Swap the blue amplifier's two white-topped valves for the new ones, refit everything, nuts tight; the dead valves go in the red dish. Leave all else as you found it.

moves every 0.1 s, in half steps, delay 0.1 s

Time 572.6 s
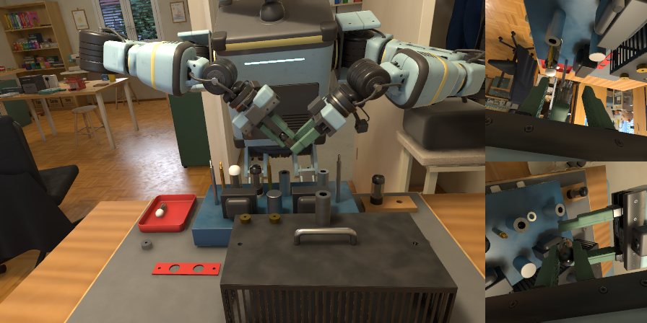C524 R525570420567574492574433491020e416512444 L527574420426567509488500401050e642545434

L540470499501498498500
L561466499500494494500
R502500501499496502500 L573474501499482481500
R503504503498492508500 L580492503502466465500
R508510507495484515500 L586502506503456453500e523448521
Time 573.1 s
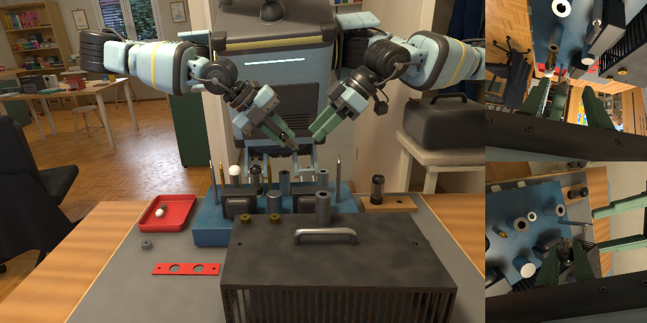C524 R526570420566575493575434493020e416512444 L541567420433574501498500400050e650540441

R512514510493476523500 L593508511509452448500e514450515
R515516513492472529500 L594510513513452448500
R515518513491470531500 L592514514517452449500
R515516513491468531500 L583516516523452450500
R513516512491468531500 L573520519527450452500
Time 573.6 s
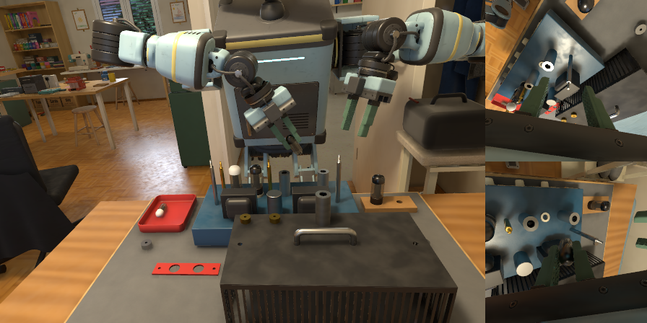C524 R529574423547588501587453516020e428508438 L566570422476597489542500409050e653529444

R514516510491470531500 L566536517523460463500
R514516510491468531500 L562558516514478479500
R514516510491468531500 L556578516507492492500
R514516510491468531500e575480493 L540586514e527528537
R510518509491470531500 L520576510
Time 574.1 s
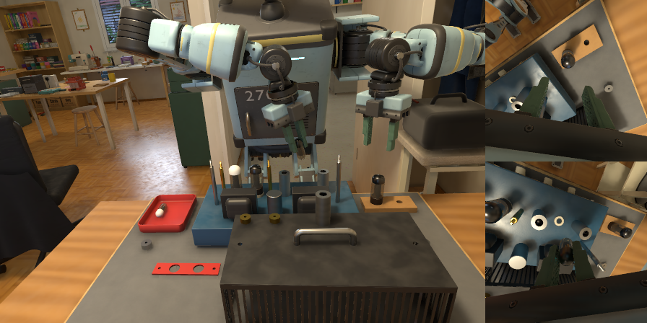C524 R533579426520598504587481545020e446504433 L582584426500600500562500422050e655531446

R507520506491470531500 L511556505
R507538504493476523500 L505532504
R509566505 L502514501
R507576504e528534489
R504560501e515528492
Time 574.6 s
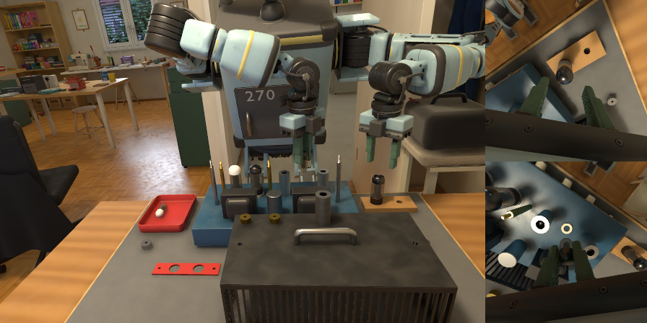C524 R535590427500600501579500562020e463505431 L584595427500600500562500422050e658536450

R500534500498500499500e507516496
hold
hold
hold
hold
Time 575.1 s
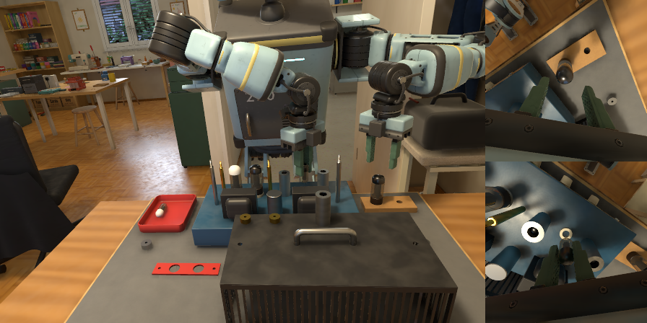C524 R535596427500600500579500562020e465508430 L584594427500600500562500422050e658536450

R499518502
R497534503
R497532503 L500500500
R500520500
R500518500
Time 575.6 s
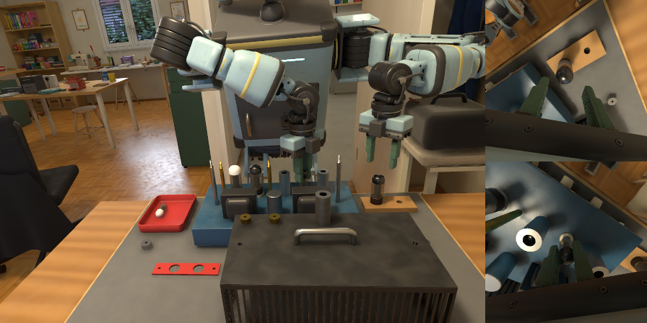C524 R535602428500600500579500562020e466511429 L584594427500600500562500422050e658536450

R500516500
R500510500
hold
hold
R500512500
R500516500
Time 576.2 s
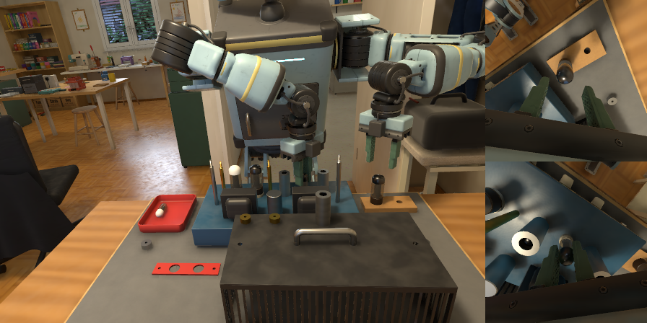C524 R535604428500600500579500562020e466513429 L584594427500600500562500422050e658536450

R500520500
R500518500
R500520500
hold
hold
